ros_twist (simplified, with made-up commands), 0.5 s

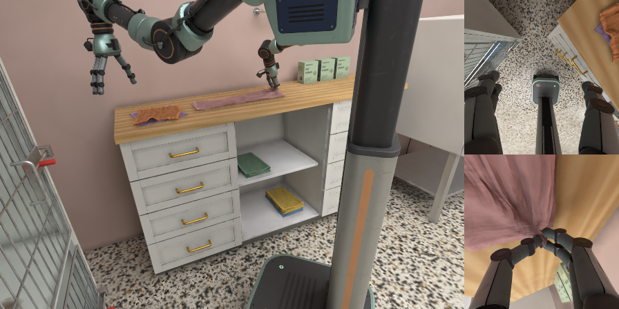R 353 -743 918, -5 -48 -88, 68 -66 32, 0, tips 0 -6 142, 12 9 145, -12 8 145. L 639 91 1100, 0 0 -100, 0 -100 0, 126, tips 0 75 145, 12 -74 147, -12 -74 147. Camera -54 730 1249, 39 -81 -44, -91 -40 -7

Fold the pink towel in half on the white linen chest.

right_twist: {linear: {x: 0.001, y: -0.003, z: -0.006}, angular: {x: -0.03, y: -0.02, z: 0.02}}
right_gripper: {position: 0.000}
right_thumb: {thumb_x: 0.000, thumb_y: 0.000, thumb_z: 0.000}
right_index: {index_x: 0.000, index_y: 0.000, index_z: 0.000}
right_middle: {middle_x: 0.000, middle_y: 0.000, middle_z: 0.000}
left_twist: {linear: {x: 0.000, y: 0.000, z: 0.000}, angular: {x: 0.00, y: 0.00, z: 0.00}}
left_gripper: {position: 0.126}
left_thumb: {thumb_x: 0.000, thumb_y: 0.000, thumb_z: 0.000}
left_index: {index_x: 0.000, index_y: 0.000, index_z: 0.000}
left_middle: {middle_x: 0.000, middle_y: 0.000, middle_z: 0.000}
